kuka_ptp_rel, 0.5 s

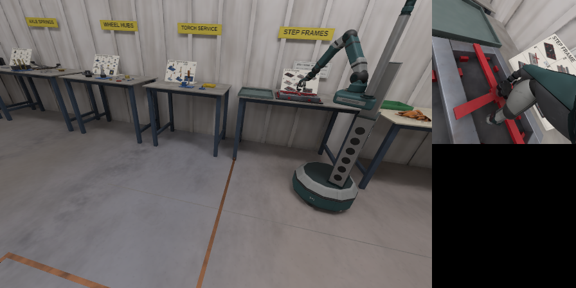R joints 25 29 117 -2 0, 554 -217 955, -1 0 -100, 90 -43 -1, 60, tips 15 -3 124, 15 100 124, 6 44 74. Torso joints 675. Base. Camera -209 1831 1313, 61 -63 -48, -70 -71 5

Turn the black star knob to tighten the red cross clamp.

PTP_REL {A1 2.24, A2 -1.77, A3 3.24, A4 -1.49, A5 -0.15}
GRIP(56.7)
SET_index({index_x -0.1, index_y -3.8, index_z 1.6})
SET_base({forward 0.1, left 0.0, turn_left -0.04})
